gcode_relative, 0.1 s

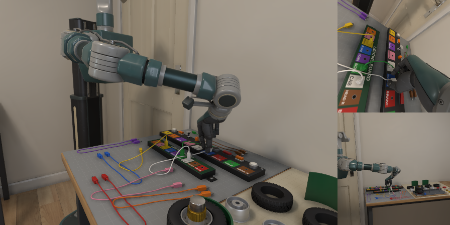R 582 -78 37, 5 5 -100, -69 72 0, 7, tips 15 31 125, 15 63 126, 7 43 74, -10 41 66, -21 39 60. Base. Camera 810 -708 293, -50 84 -21, 86 52 3

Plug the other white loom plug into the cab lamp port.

G4 P0
